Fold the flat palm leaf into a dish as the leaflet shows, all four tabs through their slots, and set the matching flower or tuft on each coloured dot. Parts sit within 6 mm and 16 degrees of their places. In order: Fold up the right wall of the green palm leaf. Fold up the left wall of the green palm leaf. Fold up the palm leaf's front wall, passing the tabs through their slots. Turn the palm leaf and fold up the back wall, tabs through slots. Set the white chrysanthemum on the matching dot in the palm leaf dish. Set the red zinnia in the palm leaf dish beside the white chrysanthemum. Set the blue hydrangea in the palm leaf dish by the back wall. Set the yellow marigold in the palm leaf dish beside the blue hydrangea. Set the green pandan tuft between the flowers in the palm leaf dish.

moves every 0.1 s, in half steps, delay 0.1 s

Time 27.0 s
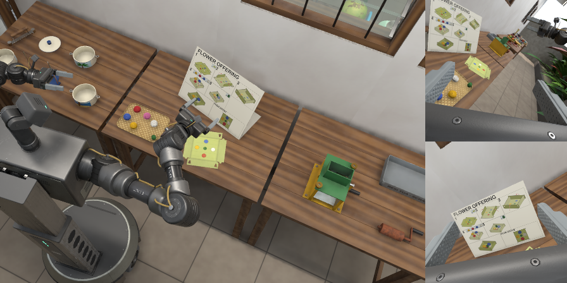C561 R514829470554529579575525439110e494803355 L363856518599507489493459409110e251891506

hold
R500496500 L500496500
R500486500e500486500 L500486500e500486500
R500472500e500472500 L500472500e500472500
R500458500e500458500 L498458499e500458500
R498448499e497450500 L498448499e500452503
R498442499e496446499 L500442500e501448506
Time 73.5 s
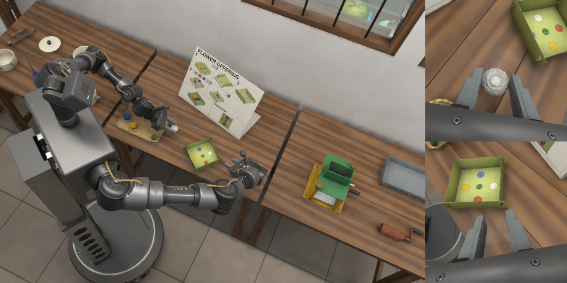C561 R544913453455567559580500561028e530830377 L481925503568573495493499400037e387859552

L600498448502482501500
L601500447502482501500
L599500447500482500500
L596500448500482500500
L595498449501482498500
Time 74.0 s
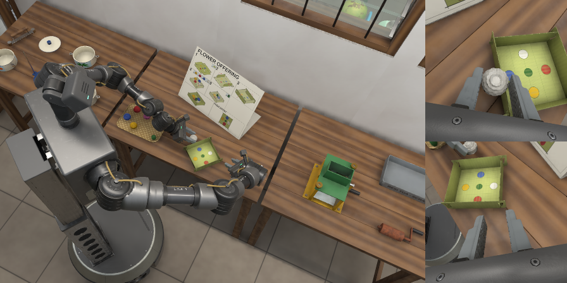C561 R545914453455567559580500561028e530830377 L508926489567574507510499401037e415867531

L587498453501482498500
L573500460500486500500
L547500475500490500500
hold
hold
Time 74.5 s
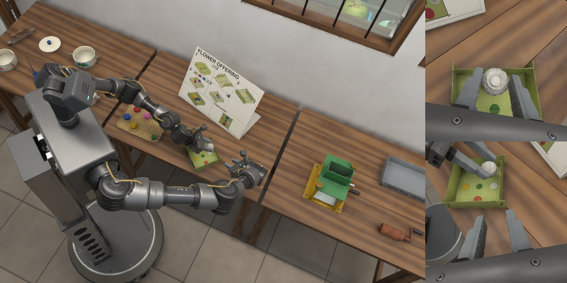C561 R545914453455567559580500561028e530830377 L525925480566574514521500402037e428866516

hold
hold
L500520500
L500542500
L499554502
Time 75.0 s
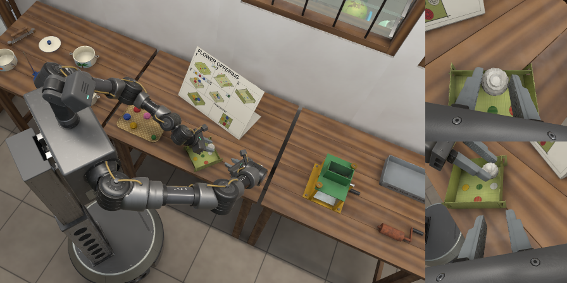C561 R544913453455567559579500561028e530830377 L525926480567573515522500402037e428866516

L499550502
L498536499
L498522499500500500506
hold
hold
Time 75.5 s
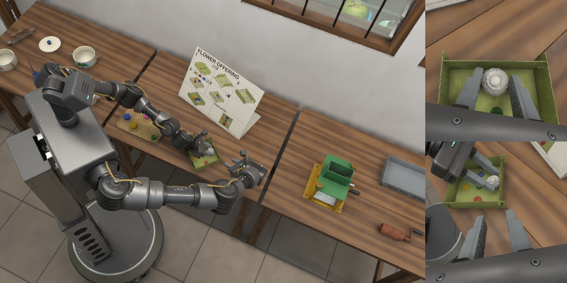C561 R544913453455567559580500561028e530830377 L525936480566573515522500402037e429868512

hold
hold
hold
L500474500
L496448502500500500506
L475436516500502500500
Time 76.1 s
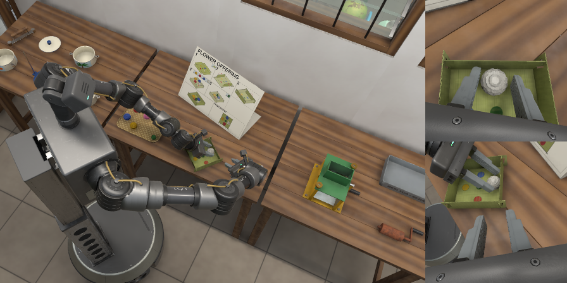C561 R545914453455567559580500561028e530830377 L525934480566573515522500402043e429868513

L447448533500506500500e449502567
L423468551500508500500
L408488558500510500500
L402500558500512500500
L402502558500512500500
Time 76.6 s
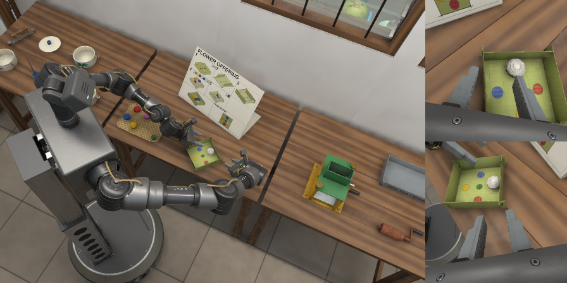C561 R544913453455567559579500561028e530830378 L510925489567573511516500401049e417867528

L405500558500512500500
L404502560500512500500
L402502558500512500500
L402502558500510500500
L402500558500510500500
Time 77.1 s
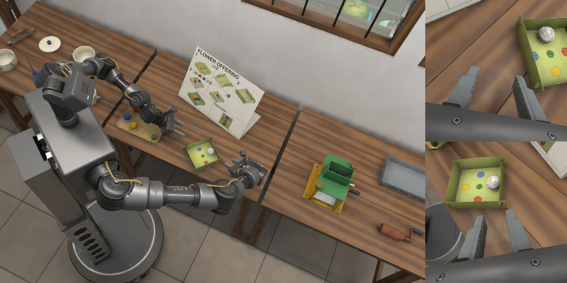C561 R544913453455567559579500561028e530830377 L486925503568573505506500400049e395862547

L405502558500512500500
L404502560500512500500
L404502560500512500500
L404500560500512500500
L404500560500512500500
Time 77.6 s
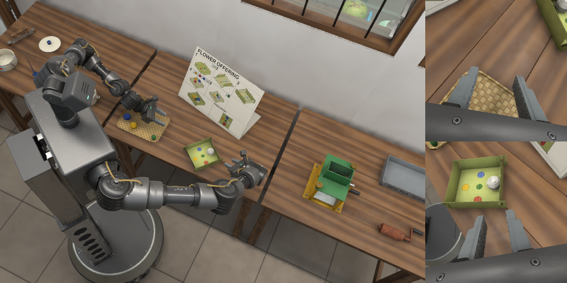C561 R544913453455567559579500561028e530830377 L463926518568573498497500400049e371853558

L402500558500510500500
L405500558500510500500
L407502555500510500500
L415502551500510500500
L421502547500510500500
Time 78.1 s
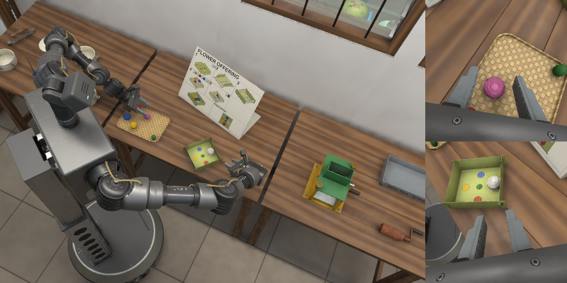C561 R544913453455567559579500561028e530830377 L441926531568573492488500401049e349839563

L431500543500508500500
L454500527500506500500
hold
hold
hold
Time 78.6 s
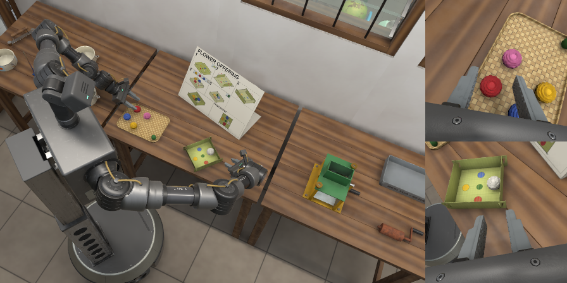C561 R544913453455567559580500561028e530830377 L429926539567573489483500401049e339831563

hold
hold
hold
hold
hold
L500518500
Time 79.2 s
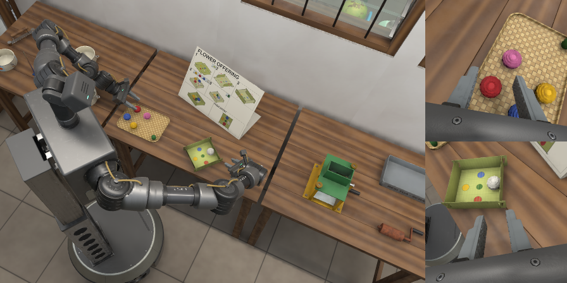C561 R544913453455567559580500561028e530830377 L429926538567573489483500401049e340831563

L500538500500500500497
L500550500
L499546502
L499534502500500500497
L499518502
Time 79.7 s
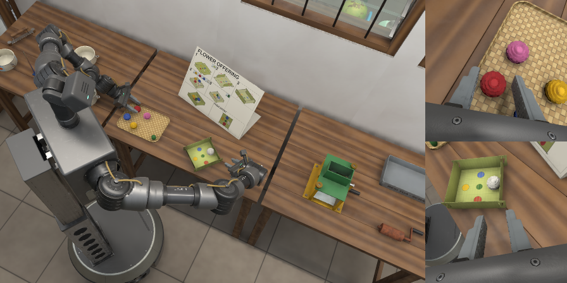C561 R544913453455567559580500561028e530830377 L429935539567573489483500401043e342836562

hold
L498502499
L498500499500500500497
L500500500500500500496
L500500500
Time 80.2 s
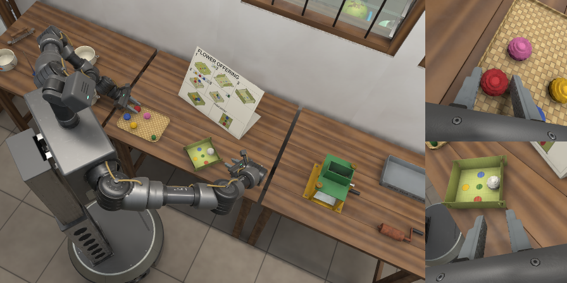C561 R544913453455567559580500561028e530830377 L429936539567573488483500401039e343838562

L500500500500500500497
hold
L500500500500500500497
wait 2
L500474500500500500496
L505448496500500500509
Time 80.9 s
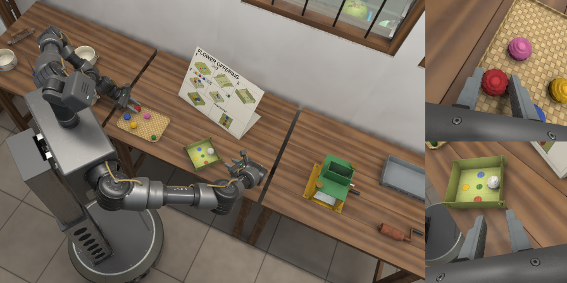C561 R544913453455567559580500561028e530830377 L429936539567573488483500401036e343838562

L530438478500506500500
L555448454500512500500
L580468435500518500500e560518511
L589486430499520502500
L594498426499522502500
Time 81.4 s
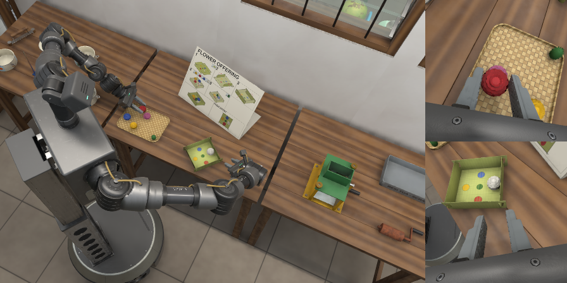C561 R544913453455567559579500561028e530830377 L440925530566573483475500403036e346835564

L592502427500522500500
L590500425500520500500
L589500424500520500500
L590498425500520500500
L592500427500522500500
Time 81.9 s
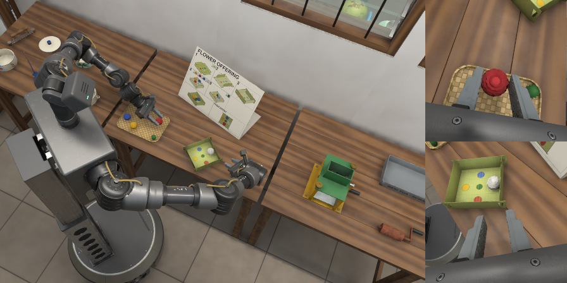C561 R544913453455567559580500561028e530830377 L462925512562573472459500409036e368845563

L592500427500522500500e611520477
L592500427500520500500e613514471
L589500427500520500500
L590500425500520500500
L590498425500522500500
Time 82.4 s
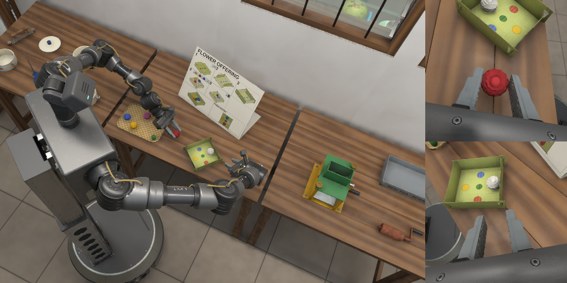C561 R545913453455567559580500561028e530830377 L484925494556573461443499418036e394851556

L589498427500520500500
L590498428500520500500
L589500427500520500500
L584500431501520498500
L578500434501518498500
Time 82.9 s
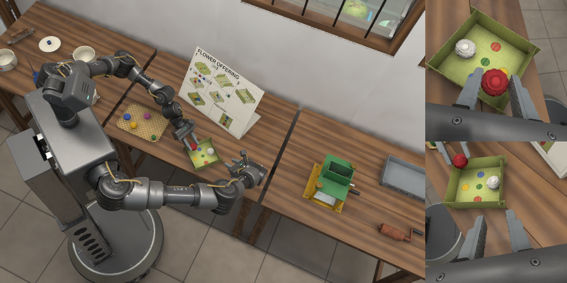C561 R545914453455567559580500561028e530830377 L505925476548573451430499429036e420851542

L572498442502516501500
L565498449502514501500
L541498466500510500500
L517500485
hold
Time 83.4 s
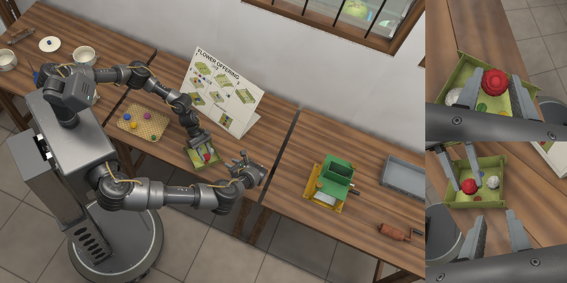C561 R545914453455567559580500561028e530830377 L520925464542573447422499438036e438849525

hold
hold
hold
L501522498
L501542498
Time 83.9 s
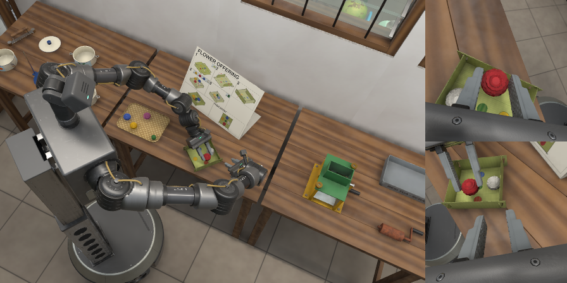C561 R544913453455567559579500561028e530830377 L520925465543573446422500437036e438849525

L498554499
L498550499
L500536500
L501522498501500498510
L499510502503500500506
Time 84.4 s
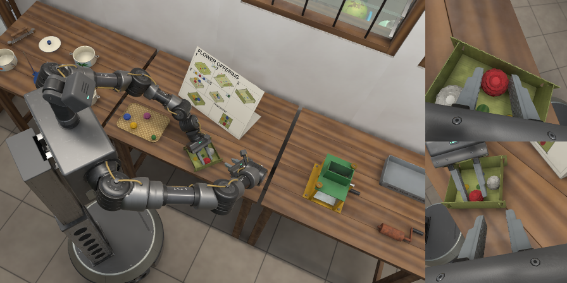C561 R544913453455567559580500561028e530830377 L520936464542573446422499438036e439853519

L499504502
L500500500500500500500
hold
L500498500
hold
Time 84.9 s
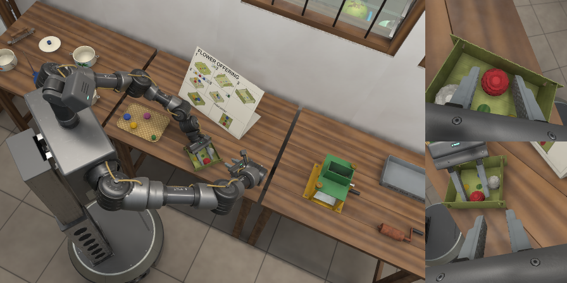C561 R544913453455567559580500561028e530830377 L520937464543573447422500438042e439854518

hold
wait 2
L500472500
L495446504500500500507
L471436518500494503500
L440450535502488507500
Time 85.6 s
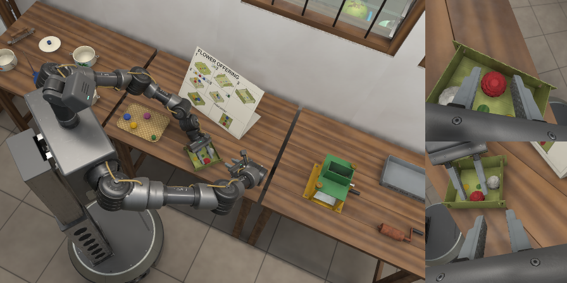C561 R545914453455567559580500561028e530830377 L520932464543573447422500437043e438852521

L417470552504484508500
L404488560504482508500
L397502562505480509500
L398502560505480509500
L398502560505480509500
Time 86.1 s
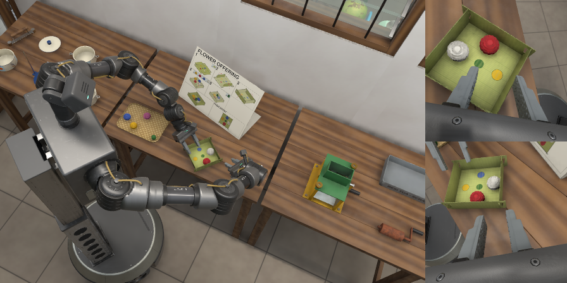C561 R544913453455567559579500561028e530830377 L501925476545577455431498428049e422850541

L398502560504480508500
L397502562504480508500
L397502562504480511500
L397502562504480511500
L398502560505478509500
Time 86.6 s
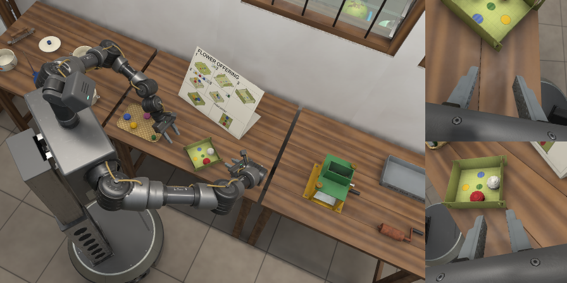C561 R544913453455567559579500561028e530830377 L476926491546582466445497417049e400848555

L398504560505478509500
L397502562505480509500
L397502562505480509500
L397502562505480509500
L397502562505480509500
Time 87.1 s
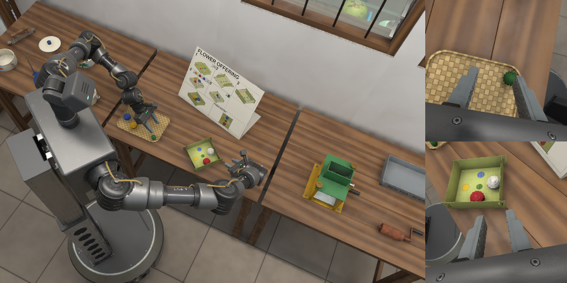C561 R544913453455567559579500561028e530830377 L452926506544587478460497408049e378844563

L398502563505480509500e408460515
L402502558504480508500e414458510
L411500553504482508500
L417500549504484508500
L426500544505484506500
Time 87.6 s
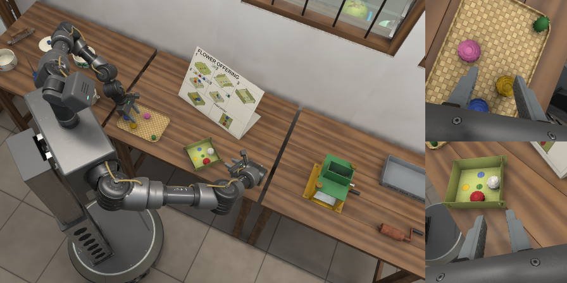C561 R544913453455567559579500561028e530830377 L428926521541591489476498403049e356835566

L450500529
L479500511
hold
hold
hold
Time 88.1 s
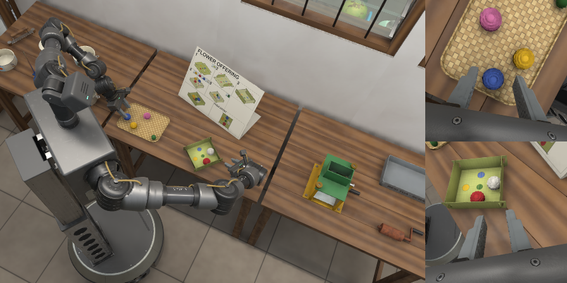C561 R544913453455567559580500561028e530830377 L418926527539592493483500401049e346830566

L500518500
L498538499500500500497
L497550498
L498548499
L498534499500500500497
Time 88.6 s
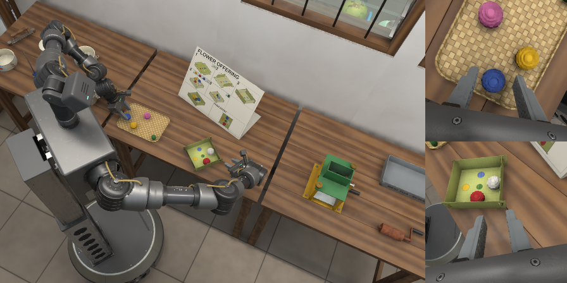C561 R544913453455567559580500561028e530830377 L418932526539592493483500401046e348833565

L500518500
L500506500
hold
hold
L500500500500500500497
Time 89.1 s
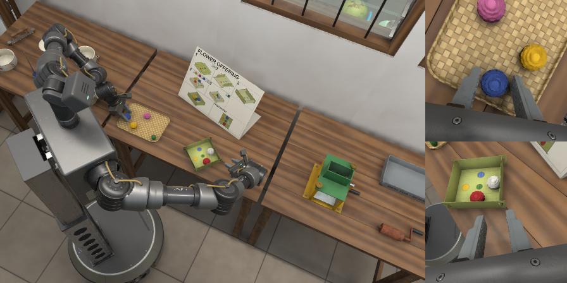C561 R544913453455567559580500561028e530830377 L418937526539592493483500401043e348836564

L498500499500500500496
hold
L500500500500500500497
hold
hold
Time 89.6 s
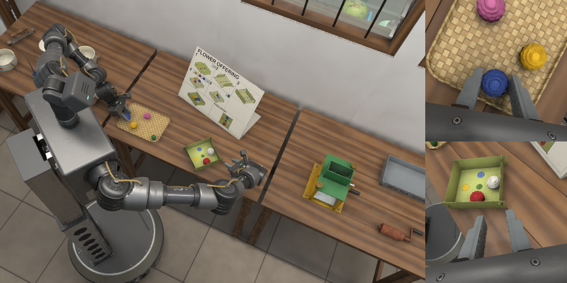C561 R544913453455567559580500561028e530830377 L418937526539592493483500401037e348836564

hold
hold
L498474499
L505448496
L531438486500508500500
L562448472500516500500
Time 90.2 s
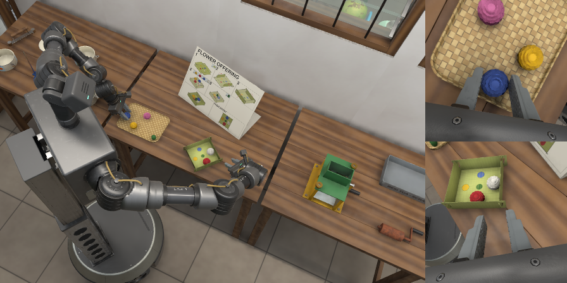C561 R544913453455567559579500561028e530830377 L418932526539592493483500401037e348834565

L589468460500522500500e595516510
L601488454499524502500
L605500452499526502500
L603500451500526500500
L603498451500526500500
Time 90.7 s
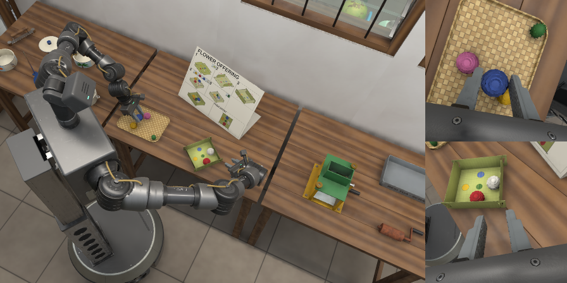C561 R545914453455567559580500561028e530830377 L437926517537592486467499406037e368837567

L603500451500526500500
L605500449500526500500
L603500451500526500500
L605498452500526500500
L603500451500526500500e613496455
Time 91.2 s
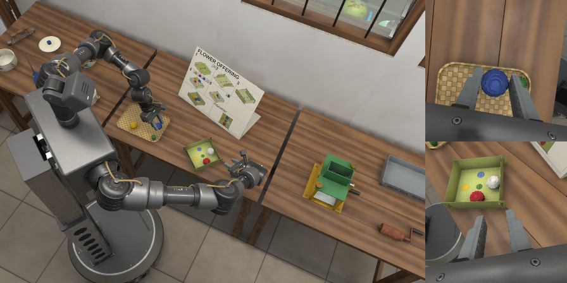C561 R545913453455567559580500561028e530830377 L462926505533592479447499415037e396842561

L601500451501526498500
L602500452501526498500
L602500452500526500500
L602500452500526500500
L598498454500524500500
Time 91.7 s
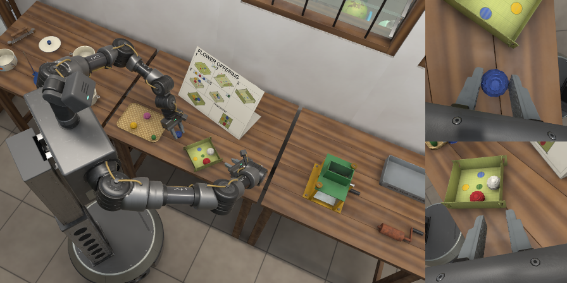C561 R544913453455567559580500561028e530830377 L490926493527592471428499430037e426840544

L591498457501524498500
L586498460501522498500
L574500466501518498500
L547500478500512500500
hold
